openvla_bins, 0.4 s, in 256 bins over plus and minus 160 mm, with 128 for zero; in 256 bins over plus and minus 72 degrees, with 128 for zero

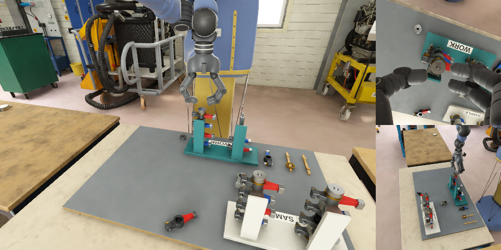R 53 -83 723, 1 86 51, 100 1 -3, 33, tips 0 -28 159, 15 27 160, -15 27 160. Base. Camera 525, -1 -86 -51

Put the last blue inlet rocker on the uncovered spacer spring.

128 117 122 128 128 128 55 128 128 128 128 128 128 128 128 128 128 128 128
